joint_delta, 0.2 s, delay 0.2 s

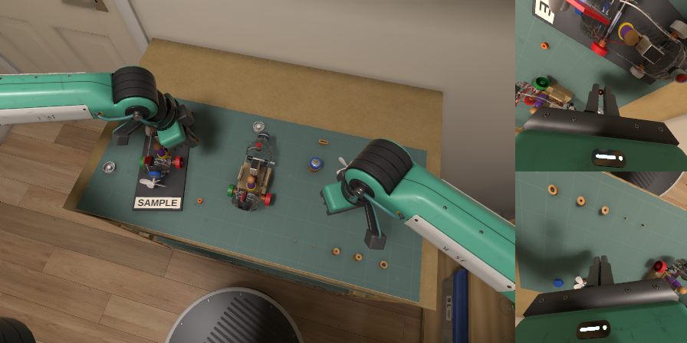R joints 82 17 -93 98 -99 85 32, 530 19 103, 0 1 -100, -76 65 0, 2. L joints 83 82 -100 122 -102 62 7, 475 394 93, 20 -14 -97, 57 82 0, 9. Torso joints 702. Base. Camera 306 61 700, 29 24 -93, 58 -82 -3

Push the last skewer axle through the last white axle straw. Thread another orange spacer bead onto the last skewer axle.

R447538516507433320240498 L424475495443646257147491 B500500500
